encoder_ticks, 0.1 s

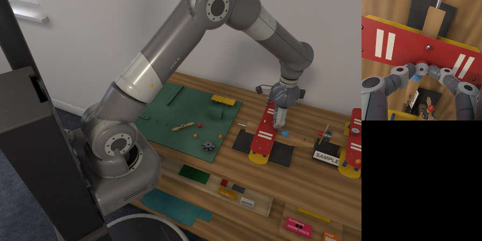R joints 0 42 -9 87 -9 60 -71, 676 -69 927, 0 0 -100, 72 69 0, 20, tips 0 -22 175, 30 112 167, 0 21 177, -30 112 166. Torso joints 773. Base. Camera -50 -518 1636, 40 63 -67, 84 -55 -2
2053,2530,1951,3035,1948,2730,1235,20,0,-22,175,30,112,167,0,21,177,-30,112,166,773,0,0,2048

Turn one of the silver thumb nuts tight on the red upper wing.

2017,2536,1902,3037,1990,2732,1418,3,0,-1,165,30,104,172,0,-11,162,-30,104,171,772,0,0,2048
